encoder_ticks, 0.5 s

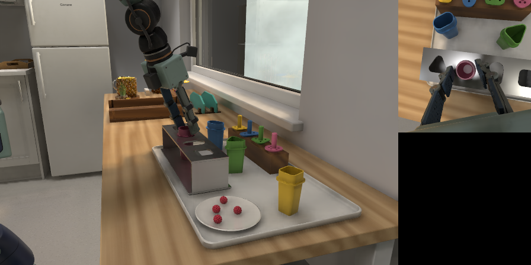R joints 11 25 5 130 36 4 134, 498 -34 114, 39 3 -92, 7 -100 0, 50. Torso joints 386. Camera 64 -686 323, 57 77 -29, 81 -59 -1
2178,2329,2110,3528,2459,2088,3569,50,386

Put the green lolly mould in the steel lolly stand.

2036,2268,1941,3527,2473,2108,3674,64,386
